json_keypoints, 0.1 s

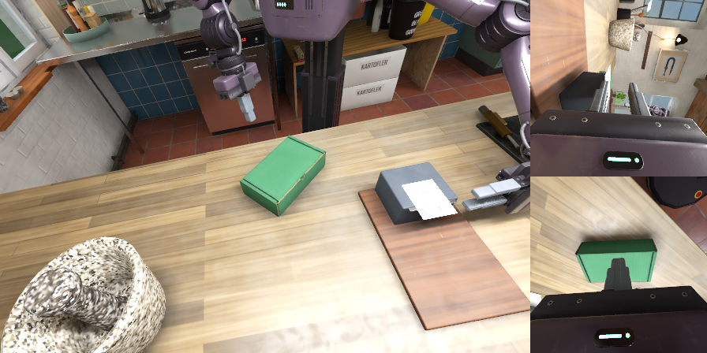R 453 18 173, 10 23 -97, -98 17 -6, 0. L 455 544 115, 63 -77 -5, 3 -4 100, 31. Base. Camera 874 376 566, -50 -41 -76, -51 85 -13
{"right": {"points": [441.0, -10.0, 288.9, 462.4, 16.1, 173.3, 442.7, 19.5, 172.1]}, "left": {"points": [379.3, 637.2, 121.7, 456.0, 543.3, 140.6, 454.4, 545.5, 89.8]}, "base": [0.0, 0.0, 0.000]}

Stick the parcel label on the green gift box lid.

{"right": {"points": [441.2, -10.2, 288.8, 462.6, 16.1, 173.2, 442.9, 19.5, 172.1]}, "left": {"points": [380.6, 636.0, 117.8, 457.2, 542.1, 136.8, 455.6, 544.3, 85.9]}}
